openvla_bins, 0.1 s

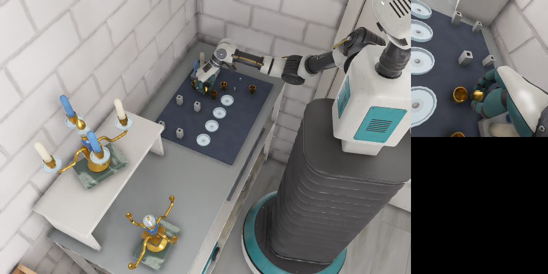R 2 -222 1668, 1 57 82, -91 35 -24, 19, tips 15 30 124, 24 64 126, 6 63 125, -10 40 61, -21 40 55. Base. Camera 1272, -1 -58 -82

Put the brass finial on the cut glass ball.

128 120 116 128 128 128 9 128 128 128 128 128 128 128 128 128 128 128 127 128 128 127 128 128 128
